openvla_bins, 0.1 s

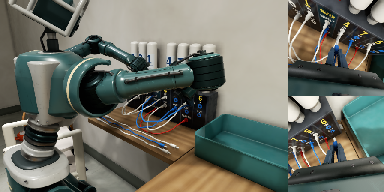R 209 32 944, 42 63 65, 56 39 -73, 12. L 49 -13 1091, 36 62 70, 85 8 -52, 12. Base. Camera 1273, -1 -96 -29

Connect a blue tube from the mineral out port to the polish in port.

134 133 136 130 119 126 0 144 132 126 127 137 130 0 128 128 128
